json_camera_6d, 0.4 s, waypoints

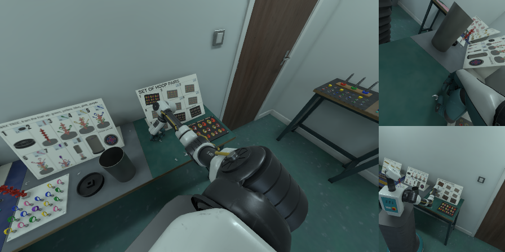R -194 82 801, 0 68 73, -82 42 -39, 4, tips 18 33 107, 18 62 108, 6 43 74, -10 40 66, -21 39 60. Base. Head -48 47. Camera 664, 0 -68 -74
{"arm": {"position": [-0.194, 0.082, 0.801], "rotation": [0.579, 0.600, -0.552, -0.815, 0.424, -0.394], "gripper": 0.004, "thumb": [0.018, 0.033, 0.107], "index": [0.018, 0.062, 0.108], "middle": [0.006, 0.043, 0.074], "ring": [-0.010, 0.040, 0.066], "little": [-0.021, 0.039, 0.060]}, "base": [0.000, 0.000, 0.000], "head": [-0.846, 0.819]}

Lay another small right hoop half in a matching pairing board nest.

{"arm": {"position": [-0.192, 0.081, 0.797], "rotation": [0.172, 0.725, -0.666, -0.985, 0.127, -0.117], "gripper": 0.004, "thumb": [0.018, 0.033, 0.107], "index": [0.018, 0.061, 0.108], "middle": [0.006, 0.044, 0.074], "ring": [-0.010, 0.040, 0.066], "little": [-0.021, 0.039, 0.060]}, "base": [0.000, 0.000, 0.000], "head": [-0.845, 0.819]}
